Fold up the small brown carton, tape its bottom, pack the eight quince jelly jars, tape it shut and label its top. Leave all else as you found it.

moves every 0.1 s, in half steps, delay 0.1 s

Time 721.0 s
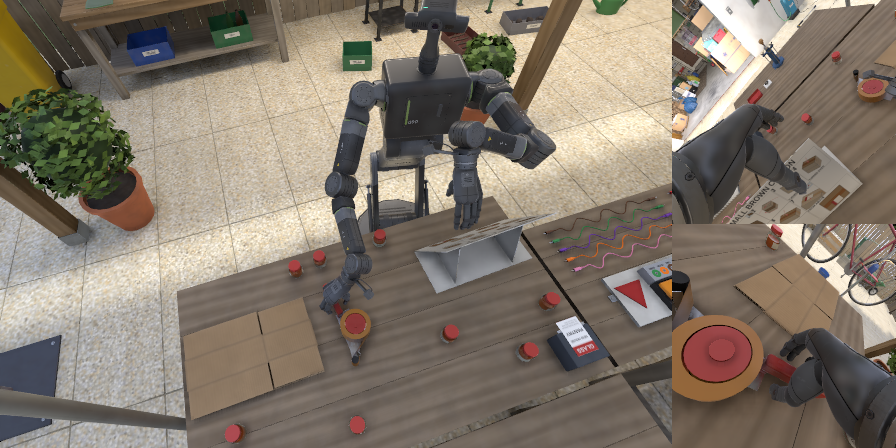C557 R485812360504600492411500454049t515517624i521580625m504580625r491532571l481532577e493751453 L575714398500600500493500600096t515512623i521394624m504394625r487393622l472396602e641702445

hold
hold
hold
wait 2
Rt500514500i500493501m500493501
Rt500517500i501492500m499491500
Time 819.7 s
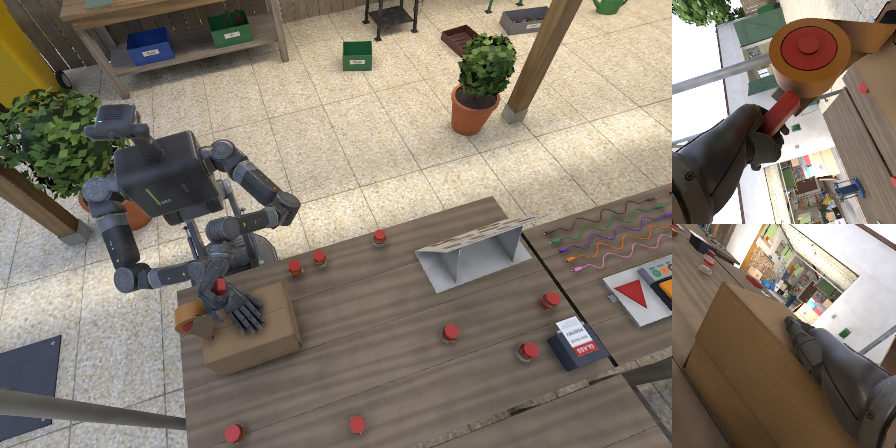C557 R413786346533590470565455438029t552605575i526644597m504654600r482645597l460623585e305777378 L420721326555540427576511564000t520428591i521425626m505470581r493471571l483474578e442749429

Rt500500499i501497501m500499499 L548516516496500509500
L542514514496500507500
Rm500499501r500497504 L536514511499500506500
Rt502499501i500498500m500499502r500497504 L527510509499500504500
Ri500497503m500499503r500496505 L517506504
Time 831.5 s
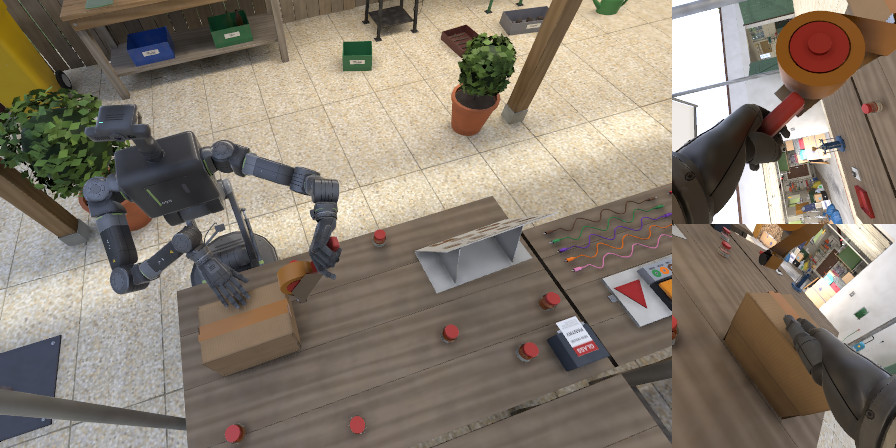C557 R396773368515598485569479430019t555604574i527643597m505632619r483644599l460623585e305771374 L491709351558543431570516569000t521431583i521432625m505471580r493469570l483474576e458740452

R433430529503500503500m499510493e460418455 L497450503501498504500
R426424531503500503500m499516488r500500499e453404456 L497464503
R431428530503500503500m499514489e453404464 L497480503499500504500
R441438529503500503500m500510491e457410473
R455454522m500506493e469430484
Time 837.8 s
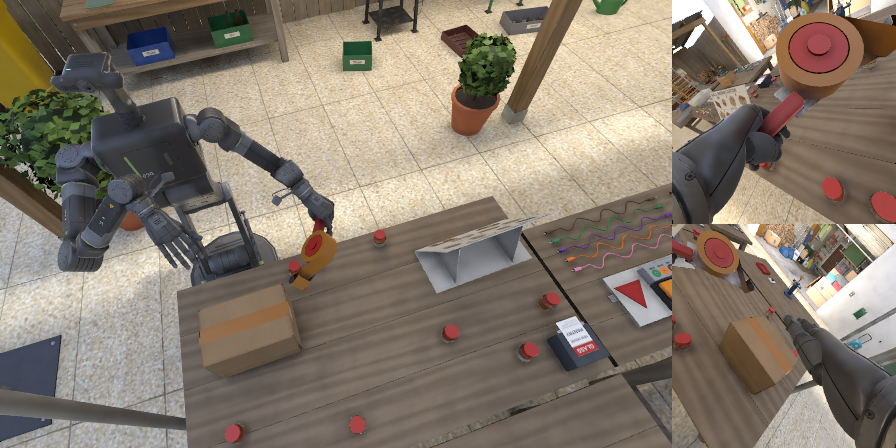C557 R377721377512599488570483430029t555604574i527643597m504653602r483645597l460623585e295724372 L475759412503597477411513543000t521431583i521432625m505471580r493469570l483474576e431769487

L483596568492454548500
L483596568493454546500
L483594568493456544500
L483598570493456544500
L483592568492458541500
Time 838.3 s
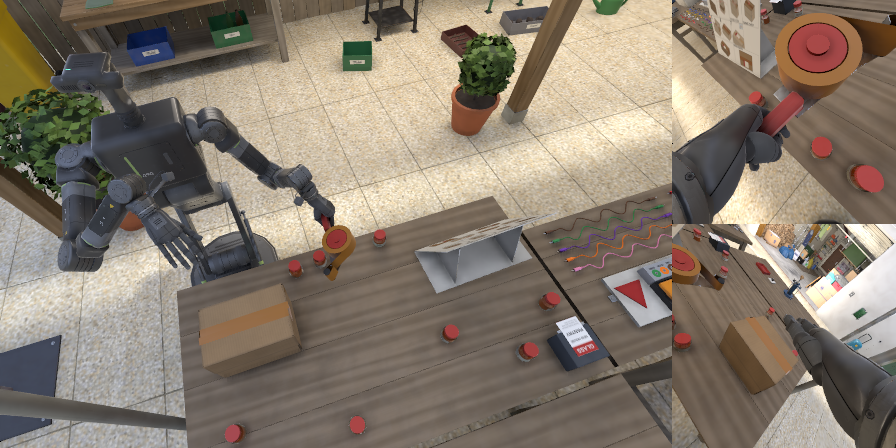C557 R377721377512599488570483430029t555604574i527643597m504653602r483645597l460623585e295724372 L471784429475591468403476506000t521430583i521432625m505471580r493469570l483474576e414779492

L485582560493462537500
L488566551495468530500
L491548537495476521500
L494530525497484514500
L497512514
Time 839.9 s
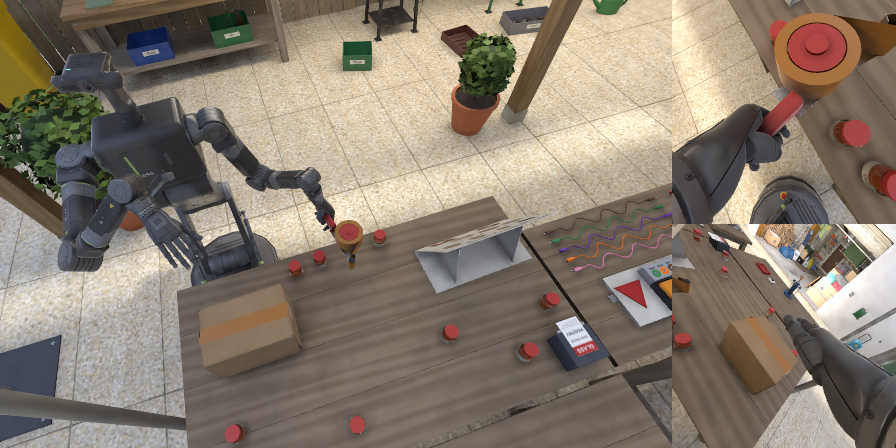C557 R377721377512599488570483430029t555604574i527643597m504653602r483645597l460623585e295724372 L468800440464582456413453484000t521430583i521431625m505471580r493469570l483474576e403783494

L500518502499502496500
L500530502
L500538502497504495500
L500544502
L500544502498502493500e491500527
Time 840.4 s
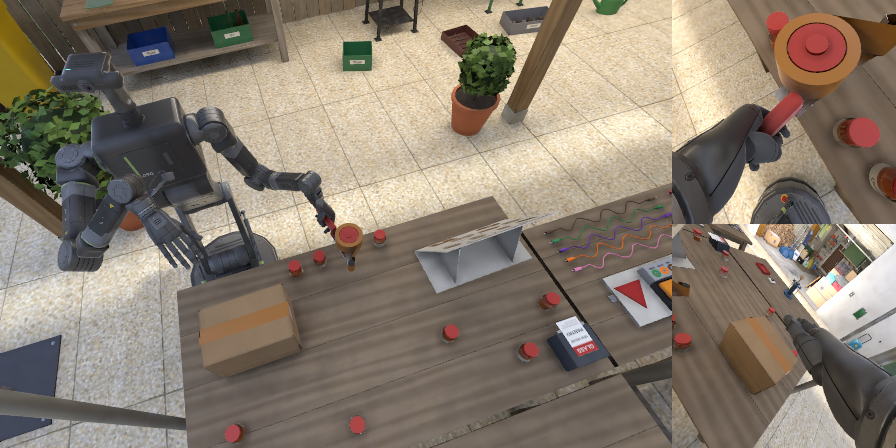C557 R377721377512599488570483430029t555604574i527643597m504653602r483645597l460623585e295724372 L468808440463582456413454486000t521430583i521431625m505471580r493469570l483474576e399784496

L500546502e498496534
L500542502
L498538501497500495500
L498530501
L498522501
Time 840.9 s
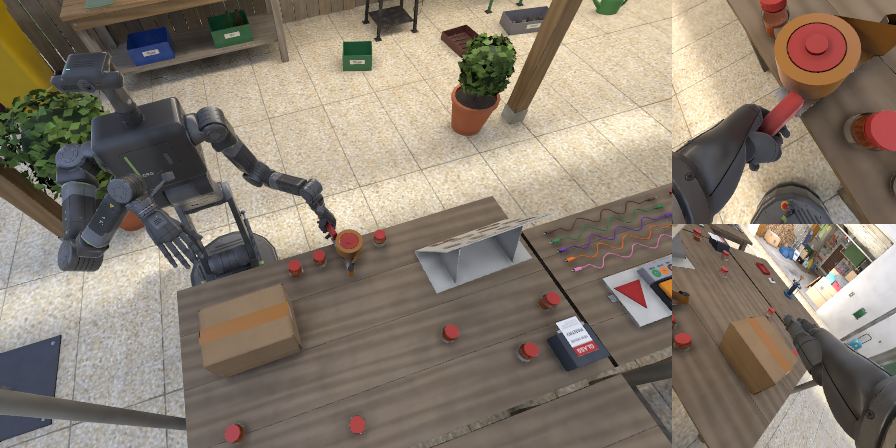C557 R377721377512599488570483430029t555604574i527643597m504653602r483645597l460623585e295724372 L468819440464583457412455486000t521430583i521431625m505471580r493469570l483474576e398784500

L498512500
L498504500
hold
hold
hold
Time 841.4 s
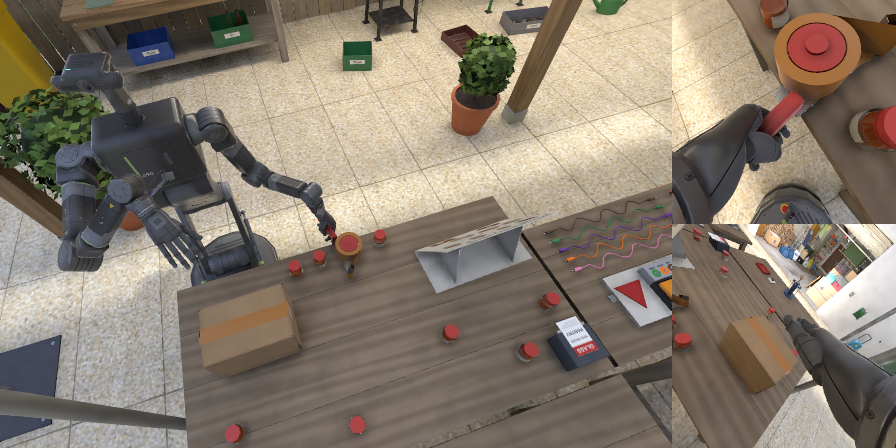C557 R377721377512599488570483430029t555604574i527643597m504653602r483645597l460623585e295724372 L468823440465583457412455486000t521430583i521431625m505471580r493469570l483474576e397784500

hold
L500494500
hold
L500494500
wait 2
L498496500500502500500t500494490i500504499m500502497r500499498l501500499
Lt501500498i500501500m499499500r500500499l500500499
Lt501502499i500499500m499498501r500499500l499500500
Lt501503500i500498501m499497502r499499500l499499501
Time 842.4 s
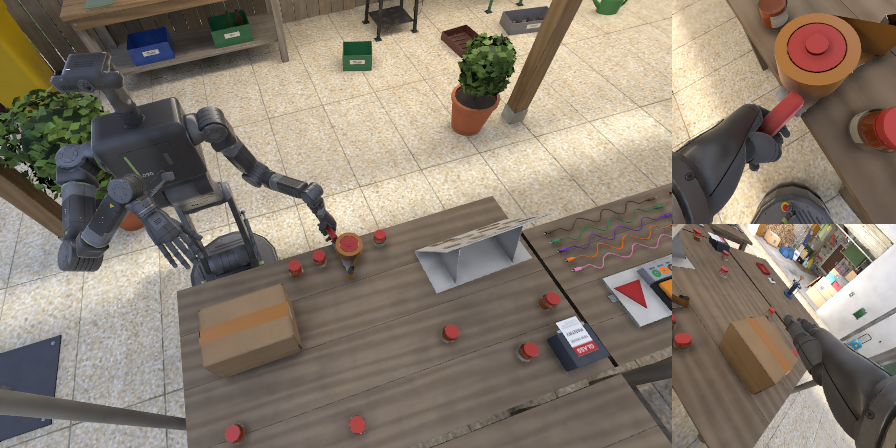C557 R377721377512599488570483430029t555604574i527643597m504653602r483645597l460623585e295724372 L468823440463583457412454487000t522431584i522431625m505470581r493469570l482474576e398784500

Lt500503500i500498500m499497502r499498501
Lt500503500i500498500m499496502l499498501
Lt496520522i500492500m499478528r496484530l496483520
Lt490556538i500486501m500455541r495458547l491453531
L500494502t490575532i499482500m497450536r495429540l493435523
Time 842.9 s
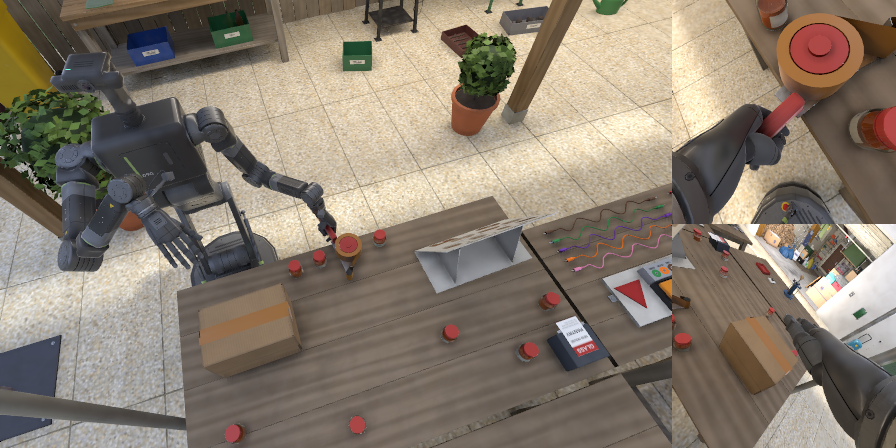C557 R377721377512599488570483430029t555604574i527643597m504653602r483645597l460623585e295724372 L468822440463583457412454487000t522440597i522424625m506458599r490463590l478464591e398784500

L500488508t496568513i499483500m498455516r499444518l497453508
L502476515t501534501i499487500m500475505r501477504l500475497
L503462523t502507500m501484501r500494501l501491497
L504454528i500495500m501492500r500498501l500492497
L505448532t500496502
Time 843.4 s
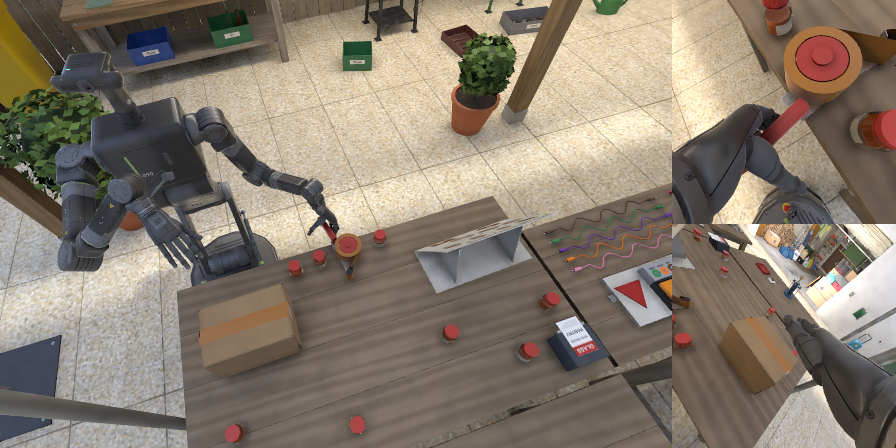C557 R377721377512599488570483430029t555604574i527643597m504653602r483645597l460623585e296724372 L469817443464583457412455487095t516511623i521402626m503401626r487401622l473403606e399783502

L506446532t500498501r500498500l499497499
L505448528
L504458524t500498500m501500499
L503466519
L501476513
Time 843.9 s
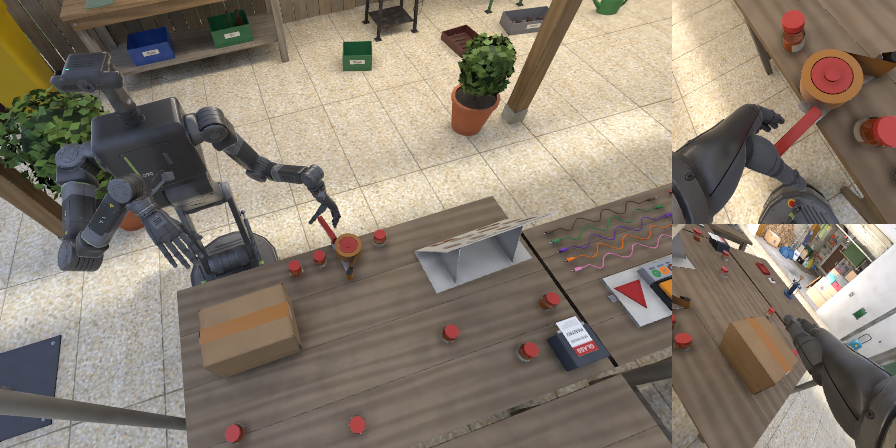C557 R377721377512599488570483430029t555604574i527643597m504653602r483645597l460623585e296724372 L471806450464583457412455487094t516508624i521399626m504399626r487399622l472399604e402782506

L501486506
hold
hold
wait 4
L498500500
hold
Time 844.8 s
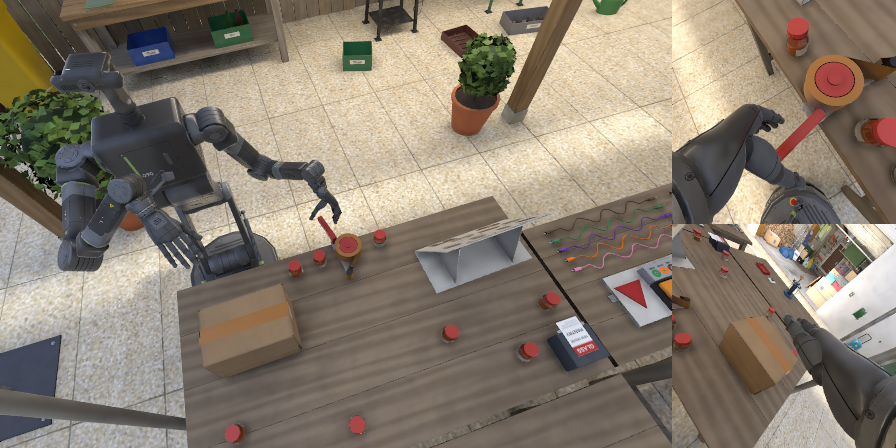C557 R377721377512599488570483430029t555604574i527643597m504653602r483645597l460623585e296724372 L471804452464583457412455487093t515507624i521399626m504399625r487399622l472399604e403782506

hold
hold
R476500488498504500500e468486488 L489478485499508496500
R450502475498506500500e431470479 L479456468498518489500
R421506460499510498500e402474480 L467430449498530481500
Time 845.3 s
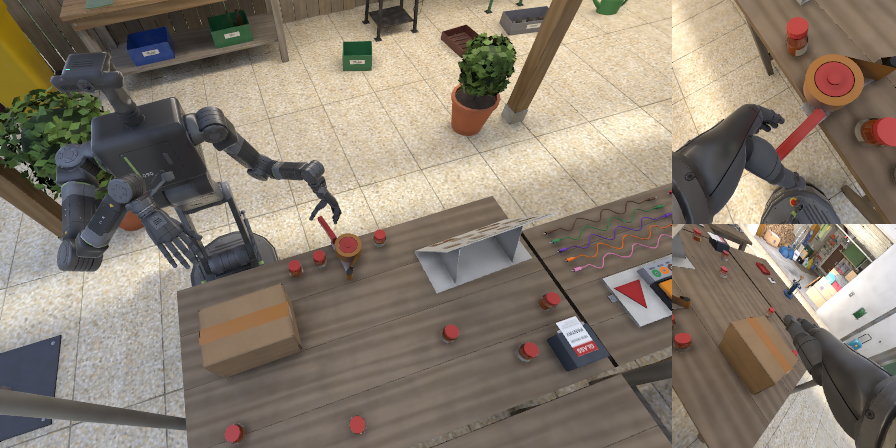C557 R375721376512598487569482430029t555604574i527643597m504653602r483645597l460623585e290721370 L471802450464583458411456490093t515507624i521399626m504399625r487399622l472399604e404782506

R403508451499510498500e389494489 L459414439497538477500
R392510445499512498500 L455404431498542475500
R387510441499512498500 L454400427496544472500
R385512441499514498500 L455396425496546472500
R383512440496514499500 L452396426496548472500
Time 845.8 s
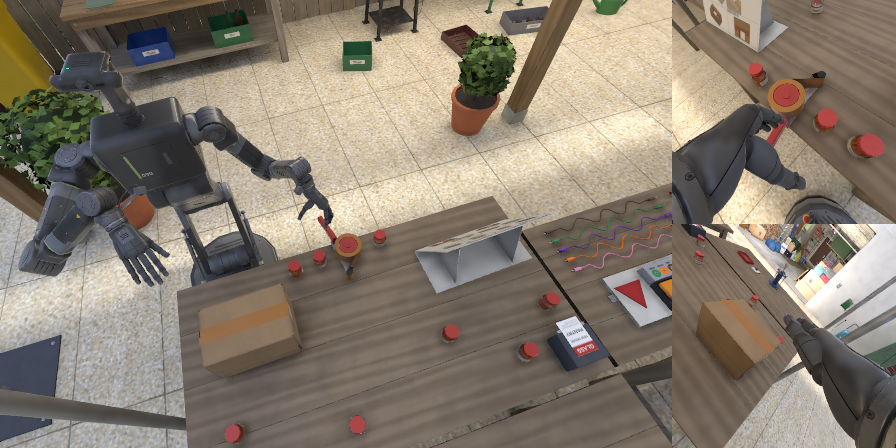C557 R350724363513598484561480424029t555604574i527643597m504653602r483645597l460623585e261723371 L461781434470590467405476522093t515507624i521399626m504399625r487399622l472399604e412778503

R385510441496512499500 L452396426496548472500e589458481
R383510440496512499500 L453396425496548472500e614432497
R386510443499514498500 L454398429498546473500e619416492
R388508444499514498500 L452398428496546472500e610408473
R397508448498512500500 L452398426496546472500e591412448
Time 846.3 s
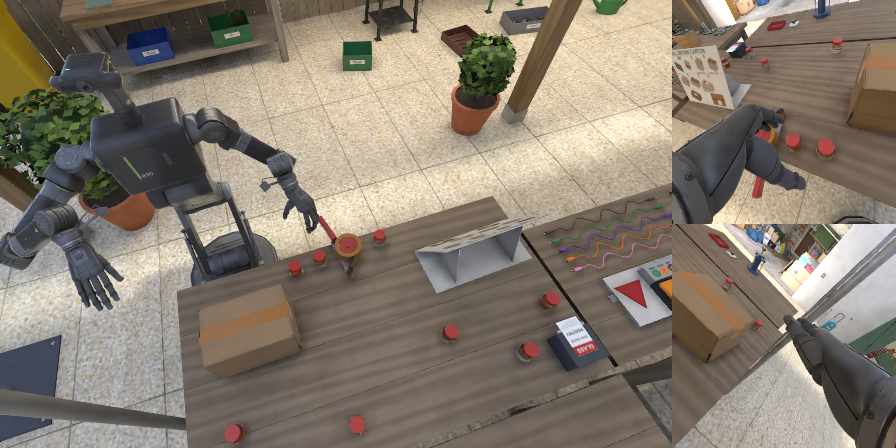C557 R322727348512597481552477418029t555604574i527643597m504653602r483645597l460623585e232725383 L450756417481595476419499558093t515507624i521399626m504399625r487399622l472400604e438762498

R412508454498510500500e427496552 L452398426496546474500e584404442
R432506465498508500500 L453396425496546474500e569406428
R452506476498506500500 L454398427496546474500e548420413
R474500488 L453398425494548474500e524436395
L453408425494548474500e508446393
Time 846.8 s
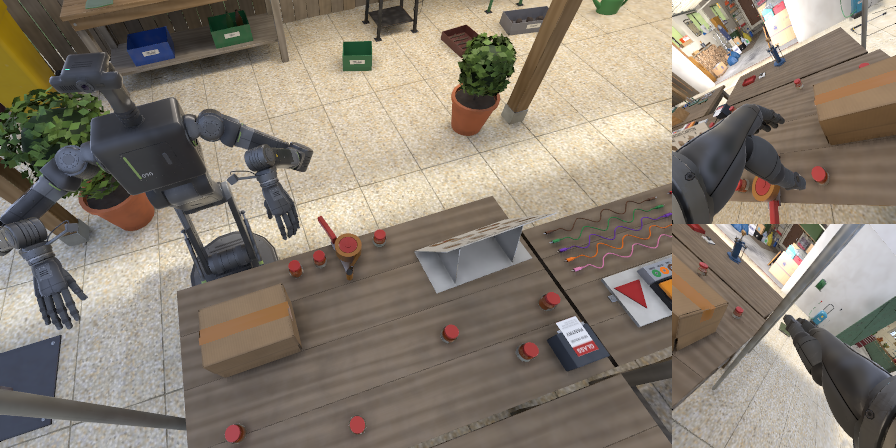C557 R304728339512597478546475415029t555604574i527643597m504653602r483645597l460623585e220723392 L438731399496598479449516585093t515507624i521399626m504399625r487399622l472400604e453742478

L457448434496542476500
L466494446497534479500
L479530470497522487500
L490536489
L500526502
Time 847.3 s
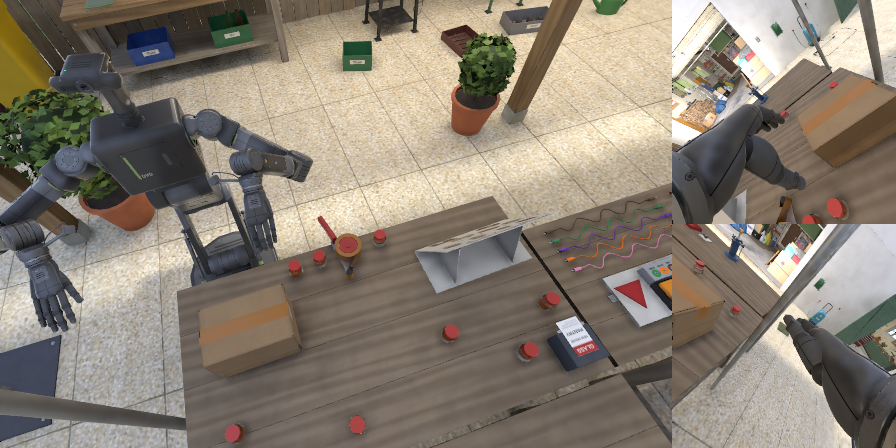C557 R303728339511597478546475415029t555604574i527643597m504653602r483645597l460623585e220723392 L430726385506597477479524595093t515507624i521399626m504399625r487398622l472400604e451740469

L501508502
hold
hold
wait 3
R502500500 L501498504
hold
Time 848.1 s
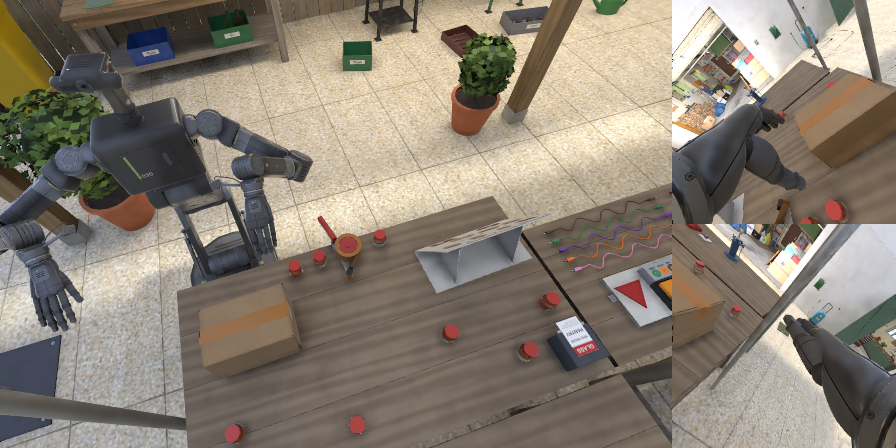C557 R303728339511597478546475415029t555604574i527643597m504653602r483645597l460623585e220723392 L430728385506597476479524595093t515507624i521399626m504399625r487398622l472400604e451741470

R502500500
hold
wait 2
Re504514499
Re516530496
Re527546492
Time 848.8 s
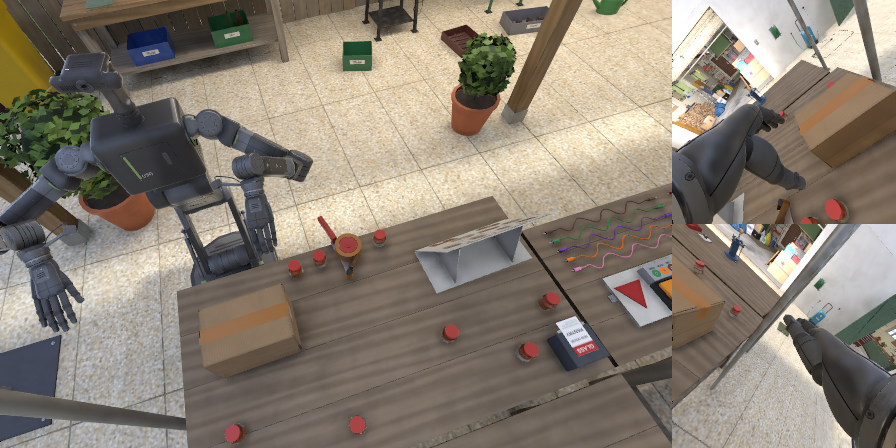C557 R304729339512597478546475415029t555604574i527643597m504653602r483645597l460623585e221726392 L431728386506597476479524595093t515507624i521399626m504399625r487398622l472400604e451741470

Re533552492
Re539556491
Re534548494
hold
hold
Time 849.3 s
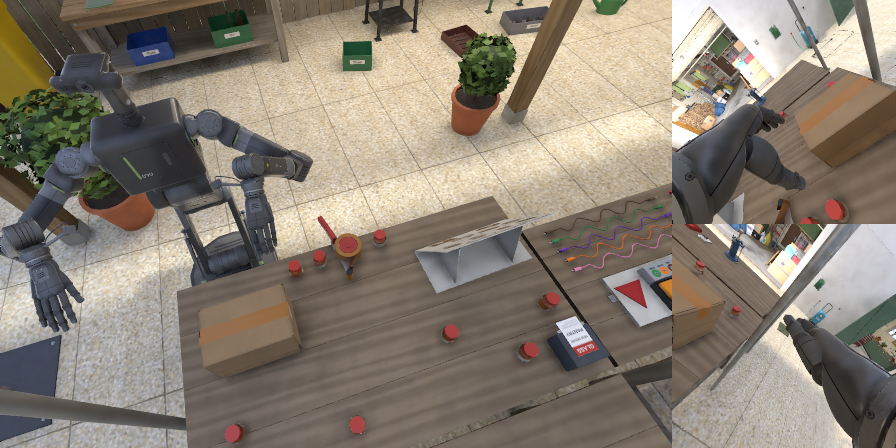C557 R304729339512597478546475415029t555604574i527643597m504653602r483645597l460623585e229737390 L431728386506597476479524595093t515507624i521399626m504399625r487398622l472400604e451741470

hold
B502502500
B507510498
B515523496
B522535493
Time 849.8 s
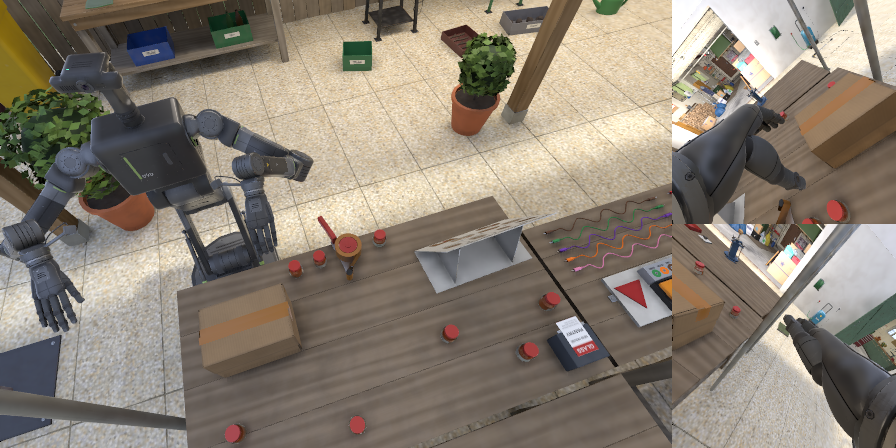C557 R306729338512597478545475414029t555604574i527643597m504653602r483645597l460623585e233737389 L433727384506597476480525595093t515507624i521399626m504399625r487398622l472400604e456741469

B529545492
L515506498 B533551491
B535553490
B533551490
B529545491
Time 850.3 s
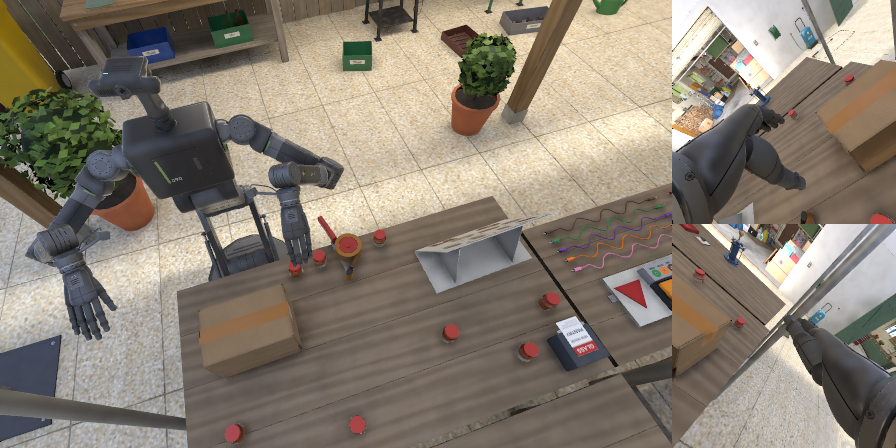C557 R334729331510597478543476413029t555604574i527643597m504653602r483645597l460623585e260737386 L462729374504597476482524595093t515507624i521399626m504399625r487398622l472400604e485741458

B524537493
B517525495
B508513498
hold
hold
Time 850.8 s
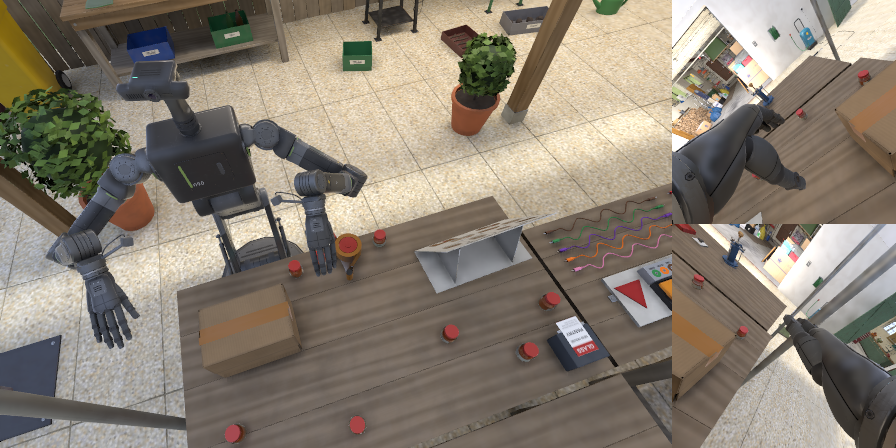C557 R345729328510597478542476412029t555604574i527643597m504653602r483645597l460623585e271737384 L474729369504597476484524596093t515507624i521399626m504399625r487398622l472400604e498741452

hold
hold
hold
hold
hold
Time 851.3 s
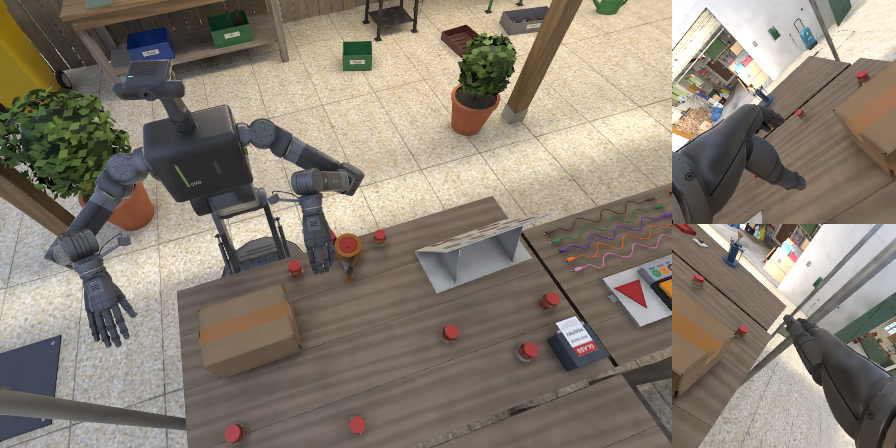C557 R344729329510597478542475412029t555604574i527643597m504653602r483645597l460623585e272737384 L473729369504597476484524596093t515507624i521399626m504399625r487398622l472400604e498741452

hold
hold
Lt501499501i500499500
Lt521487502i501490496m500495500r500498499
Lt550458494i503478490m500480498r499489497l499497498
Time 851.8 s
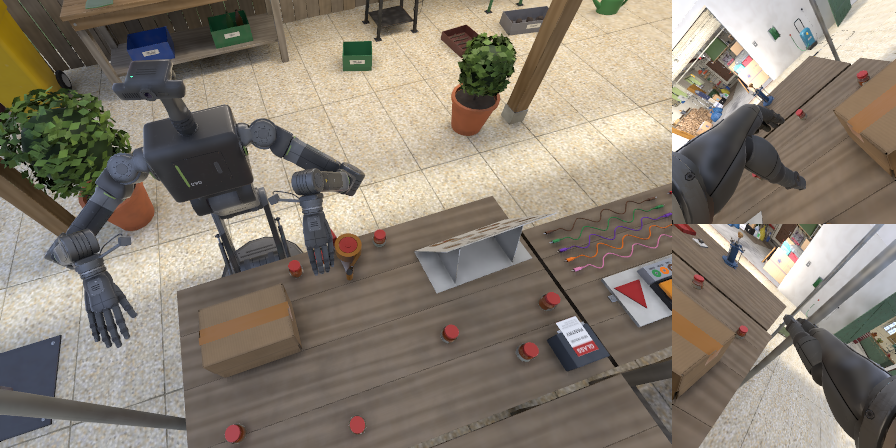C557 R344729329510597478541475412029t555604574i527643597m504653602r483645597l460623585e272737384 L473728369504597476484524596093t521505625i521396625m504398625r487398622l472400604e498741452

Lt556431475i505465477m500465490r498480493l495492495
Lt530416457i505467475m500459480r496465481l491485489
L500498502t493429457i503480482m500474484r497475485l490480483
Lt480458474m500488491r497481485
Li501494494m500494494r498491491l496492491
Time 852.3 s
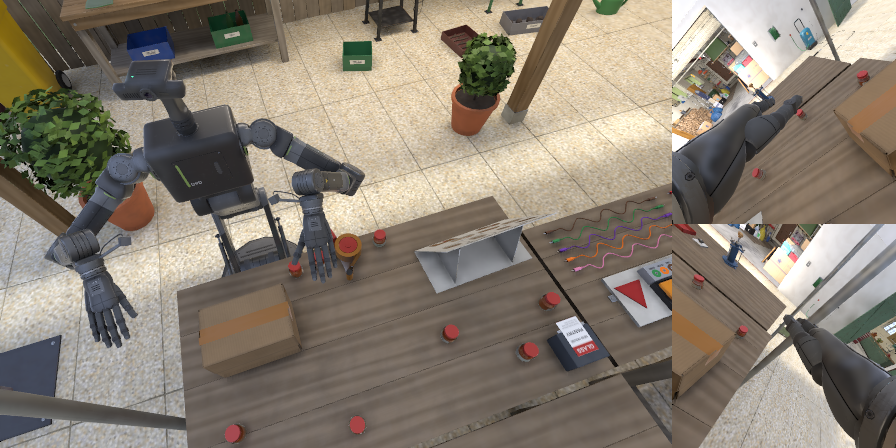C557 R344729329510597478542475412029t555604574i527643597m504653602r483645597l460623585e272737384 L473728369504597476484524596032t565403578i526360602m504352607r483361603l462382591e498741452

Lt492493496i501497496m500495495
R501498502503502497500 L498500501499498504500t495497498i501497496l499496495
R510494502509508488500 L492506498501492515500l499496495
R518490502516516475500 L483514492501484529500t498499500i500499499
R528488505526522463500 L476524488501476546500
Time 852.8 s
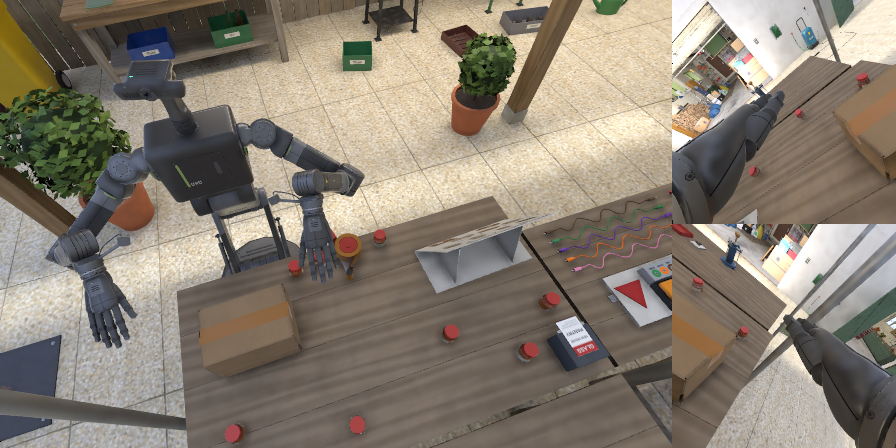C557 R346728329517597482535477409029t555604574i527643597m504653602r483645597l460623585e274738383 L471730368496597476477522595030t556396574i527356596m504347602r482355597l461380588e497743451

R533488506532528454500 L471530485499472555500
R539490508538532447500 L467534484499468564500
R539496508538534445500 L465536483498466565500t501500500
R539510508538534445500 L463538485500466568500
R541526510539536444500 L460540486500466568500t499500500
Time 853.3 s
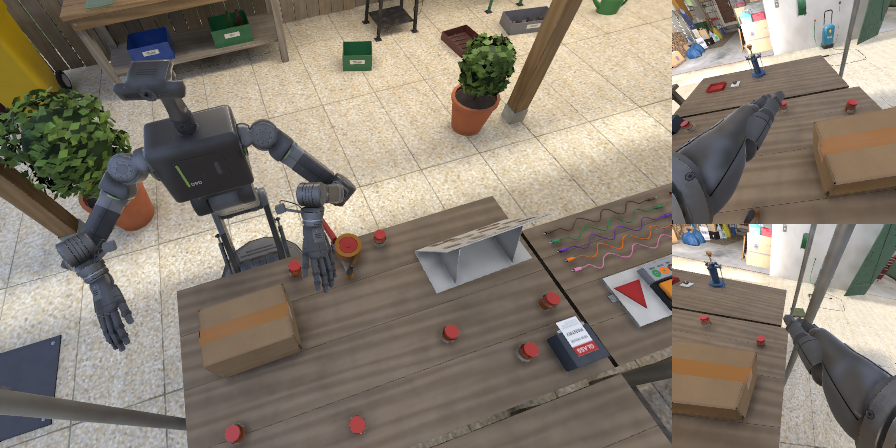C557 R357727331555584501503499400029t555604574i527643597m504653602r483645597l460623585e283746381 L462738364454583469446501584030t557396574i527356597m504347602r482355597l461380588e487757450

R541544510539534444500 L460538486500466568500t497499500
R540558512538534445500 L460538486500466566500
R542574512538534445500 L458540486500466566500t499500500
R542582512538534447500 L458540486499466564500t501501500
R538578511532530452500 L462536489500470558500
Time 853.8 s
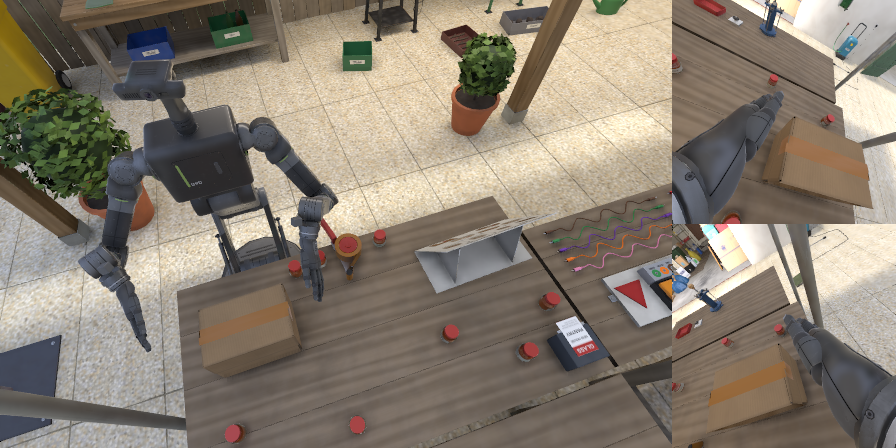C557 R368741333588548502482535408029t555604574i527643597m504653602r483645597l460623585e292766395 L451747359427549451433465566029t554396574i527356597m504347602r482355597l461379588e469773453

R533566510528526460500 L469528490500474549500t501500500
R525548508520520470500 L477520492499480537500
R517536506515514479500 L483516496500486525500
L490508498499494512500
R504506501503502497500 L498502500499498504500
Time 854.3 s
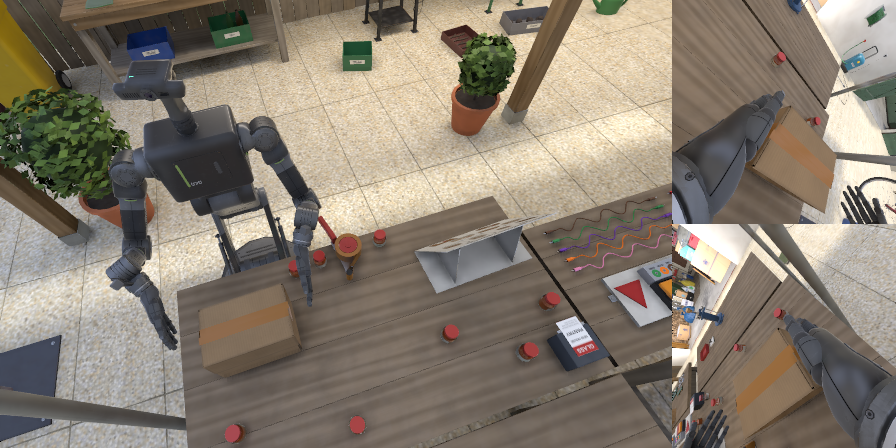C557 R374752335596526494480554419029t555604574i527643597m504653602r483645597l460623585e300777408 L445751357425527440437446555029t555396574i527356597m504347602r482355597l461379588e455780456

hold
hold
R503512505494500499500 L494512501496500499500
R506526508488500497500 L485526501489500495500
R511544513483500496500 L477544503483500494500
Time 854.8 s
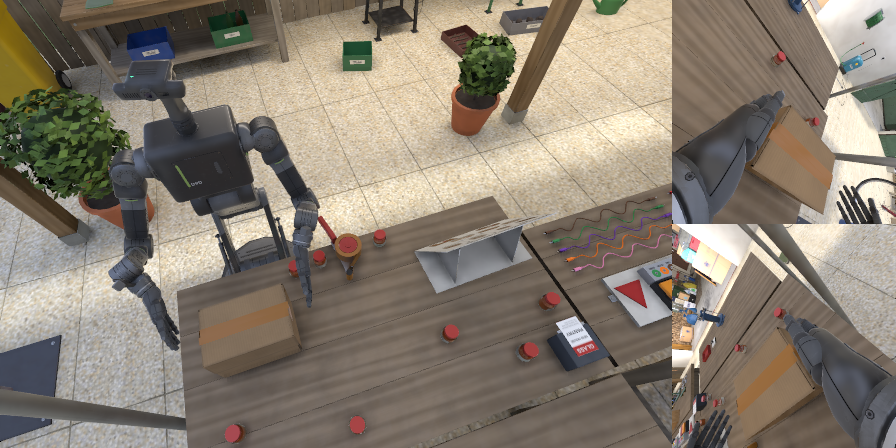C557 R375754335597525493480552417029t555604574i527643597m504653602r483645597l460623585e300779412 L444754356425525439436448557029t555396574i527356597m504347602r482355597l461379588e453781459

R515554514477500492500 L472554504477500492500e476518572
R519564515475500492500 L468564503475498492500e474514580
R521568515473500491500 L467570500473498491500
R521568515473500491500 L467568500471498493500e465508566
R523568516473500491500 L466568498473498493500e488502557
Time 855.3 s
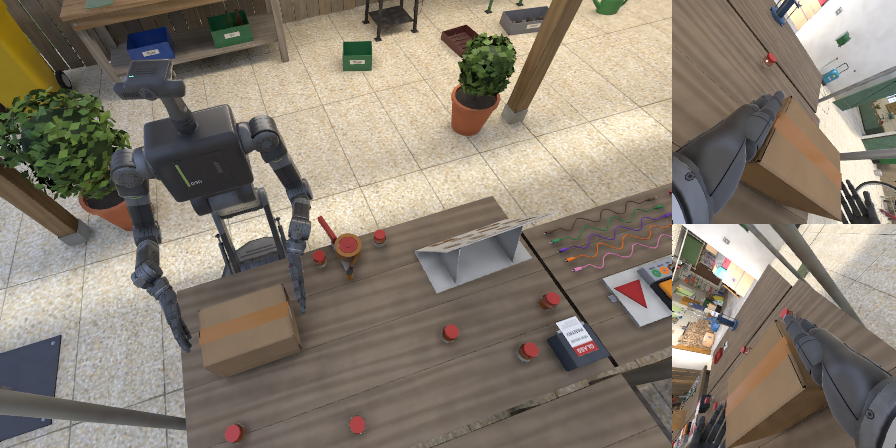C557 R380769338598517489484534407029t555604574i527643597m504653602r483645597l460623585e300783430 L436769356427517434433466566029t555396574i527356597m504347602r482355597l461379588e445785476

R529552515479500493500 L460550494479500493500e491500535
R535530515487500495500 L459530490487500495500e479504509
R536512511 L464512487e474506496
R529504507 L472504489e483504494
R517498504 L483498494e493500494
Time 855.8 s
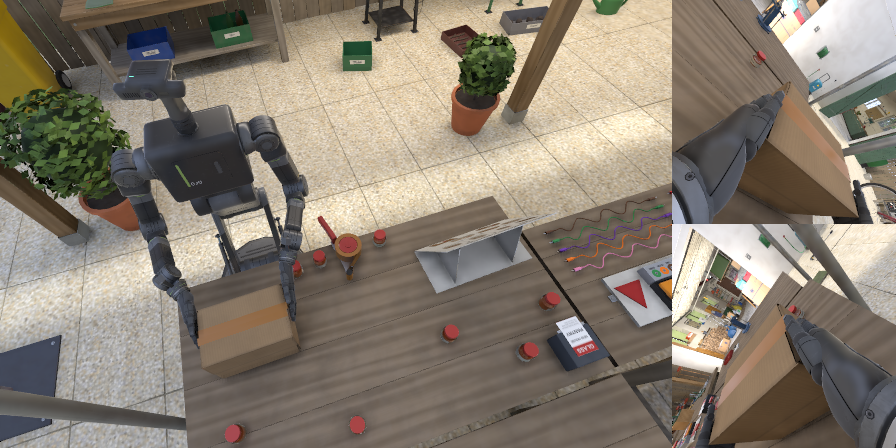C557 R387776341599512487485525404030t555604574i527644596m504655600r483646596l460623585e304785436 L428777355428513432431476569030t555396574i527356596m504346601r482355597l461378587e442786480

Rr500499502 Lr500501501l499499498
Rm500498503r500499502l500497503 Li500501501m501501501r501501502l500499498
R506498501i500497503m500497504r500498503l500497503
Rl500498502 Lm501502502l499499498
R506486499504496499500i500497504r499497503l499500499 L495484495503502505500l499499498
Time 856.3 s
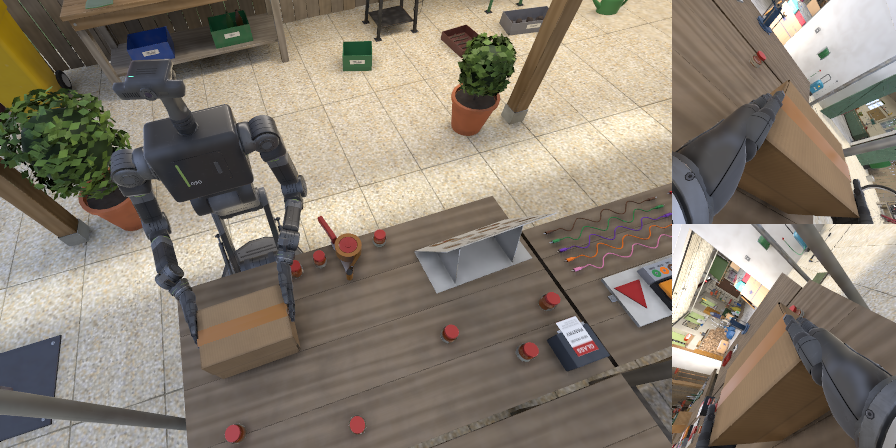C557 R387777341598512486483524404030t555604574i527644595m504655600r483646596l460622586e306785437 L427777355428513431431476568030t555396574i527355595m504346601r482354597l461377586e441786480

R509462498512496503500e501498471 L496462493509502506500i500502502l499500497e516498475
R510440494523496506500r499498502l500500499e511498447 L497440489522504512500e539494452
R511434488539496510500m500497503r500497503e524494419 L500434484535504515500m500502503l500502499e560488422
R513436481551496512500i500496504e525484389 L503436478549502518500i500503503l499498496e555480392
R516442477556496516500m500496504l500500501e516466360 L505442472555502520500m501503504r500503503l500500501
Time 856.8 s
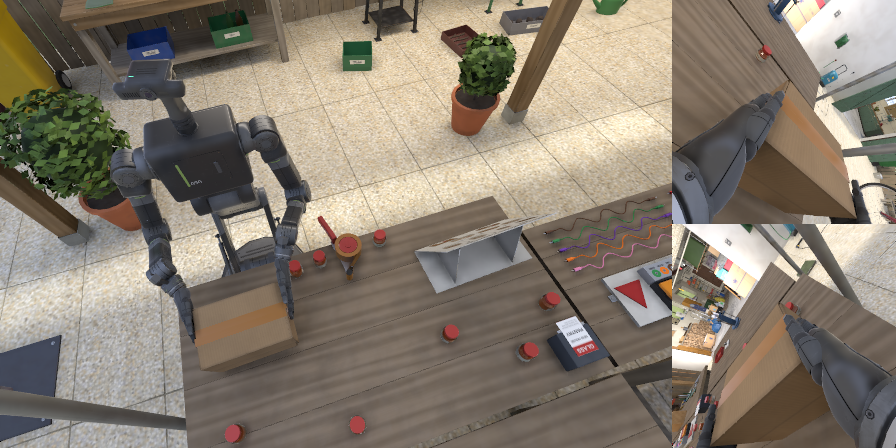C557 R388765339597521490481545412030t555604574i527644596m504654600r482645596l460623584e310784423 L428765352428522435433456559031t555396574i527355595m504345600r482354596l460377582e449784466

R514454475557496518500i500497503m500496504e518452358 L503454470556504522500i499503504r500503504l500498498
R513466472559496519500i500497503r500497504 L501464469558506523500l501501503
R513478470560496517500m501496505 L501476469559506521500l500500501e545438383
R517490471562496517500r501497504 L504488468559504521500i500504504r501504504l500500502e543434393
R519502472560496517500e528432404 L506504467557504520500m500504504l500501502e535434410
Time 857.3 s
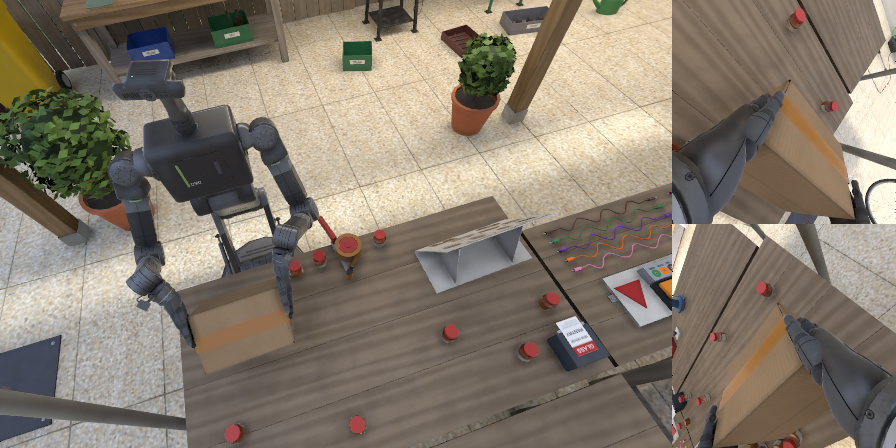C557 R390760332592538505471577443029t555604574i526643597m504654601r482645597l460623585e318772394 L430760345423539450443423529030t555396574i527356596m505345601r482354596l460376583e458772437

R519514472560496517500i500497504e510424410 L505514464556504522500i500504504m500504504e530432421
R516526469558496516500r500497503e503422420 L503526464556504522500i500504505m500504505r500504505l500501501e531428431
R516540469560496515500m500495505e515424430 L503540464558502523500i500504505m500504505l500501501e528426435
R515550471554498513500i500496504e520430443 L504550468552500523500e512436443
R516560477547500509500m500495506r500497504e529444458 L502558474544500521500m500504504e495450452
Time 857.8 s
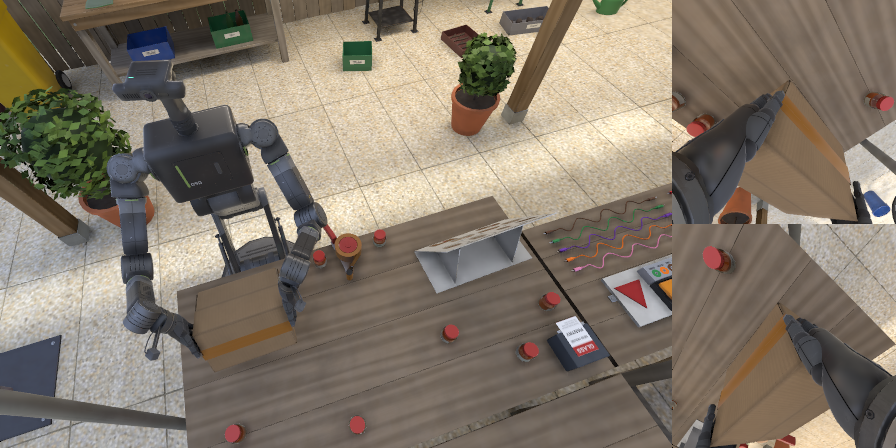C557 R393769324585545527457589484029t555604574i527644597m505654601r482645597l460623585e321754375 L433769337416546471456411487030t555396574i527356596m504346602r482355597l460377585e465755420

R512558486533500506500 L498558483529500515500r500503503l500501501e494466468
R509552496 L494552492516500510500m500504504e498484485
R507534504507500498500m500495505r500496504 L492534498i499504505l500501501
R507516506m500496504r500496504 L492514500499500504500r500503503
Ri500497504m500496504 L492500500i500504504m501504504
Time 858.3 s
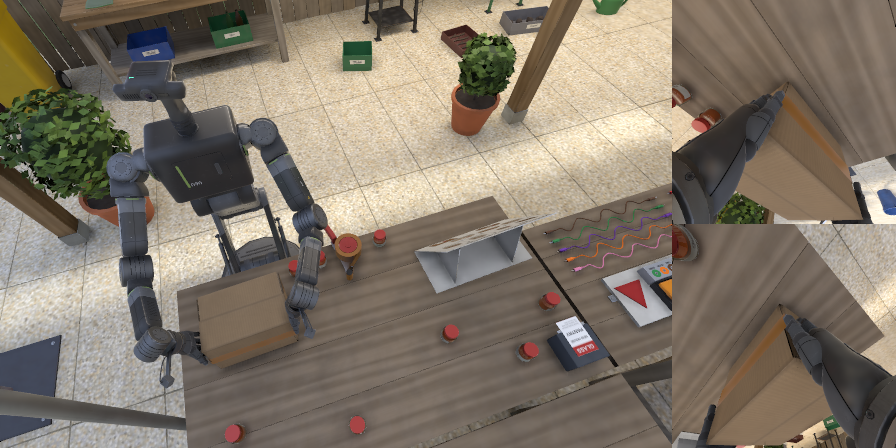C557 R393780321582546534453588497028t555604574i527642598m505653602r483644598l460623585e324750372 L434780335413545479461412474029t555396574i526356597m504347602r482356598l460378585e464750416

R507500506m500496504r500498502 Li500505505
Ri499498503 Li500505504r501502502
R503500505r500498501 L492496500i500504503m502503504l500499500
R485498501i499498502 L509494506i500503503m502503504r501502502
R467498498496502491500 L527494517491500504500m502503503
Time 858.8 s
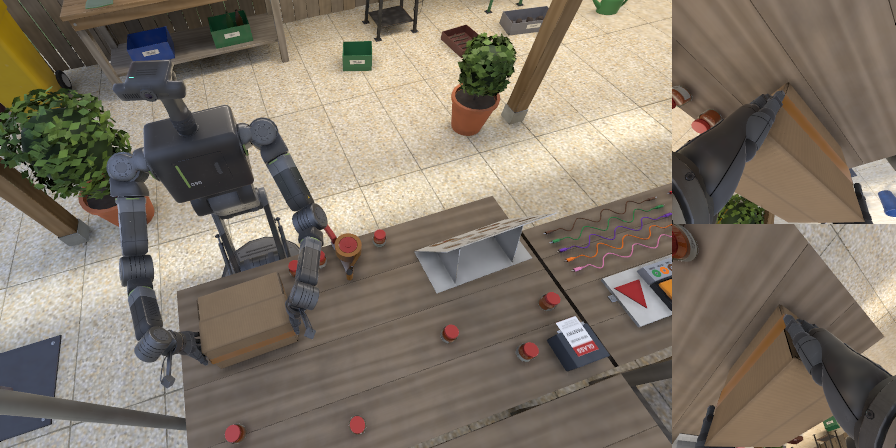C557 R393780321582545534453588497027t555604574i527642599m505652604r483643599l460623585e324750372 L435780335413545479461412474028t556396574i527358598m504348604r482357599l460377585e464750417

R463502509477502486500i500500499r499500500 L524500529470500495500m501502502r501500501
R469506525455502483500i500502498m500502498r500502498 L507504539452500486500i500498498m500497497r500498498
R477508542437500478500i500502497m500504496r500503498 L491506547437500480500i500497497m499496496
R479508552424500473500r500502499 L487508554423500477500i500497497r499499498
R479514559413500470500i500501499 L483516560410500472500
